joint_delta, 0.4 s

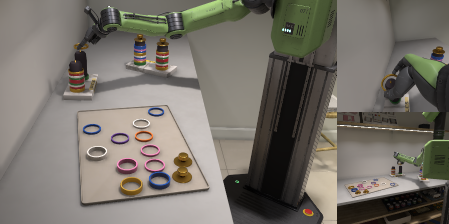R joints 24 60 71 -100 136, 406 -744 979, 34 -59 -74, -87 -49 0, 37, tips 16 10 125, 15 79 126, 6 43 70, -10 41 63. Torso joints 657. Base. Camera 1401 349 1450, -74 -49 -47, -57 82 5

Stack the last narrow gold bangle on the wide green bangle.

R487499460545516496t500503500i500497500m500500501r500500500 B500500500
